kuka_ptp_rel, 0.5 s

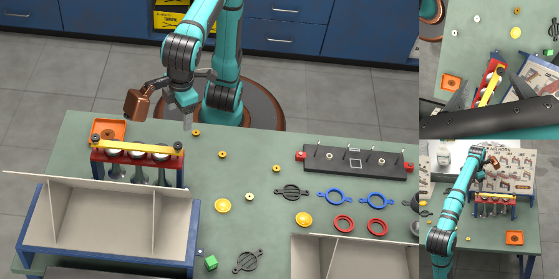R joints 16 1 83 0 96 44, 632 -166 298, 1 0 -100, 87 49 1, 77. Camera 1609 -147 1374, -64 4 -77, 0 100 5

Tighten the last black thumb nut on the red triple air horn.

PTP_REL {A1 0.38, A2 -1.34, A3 0.26, A4 -0.01, A5 1.13, A6 -0.39}
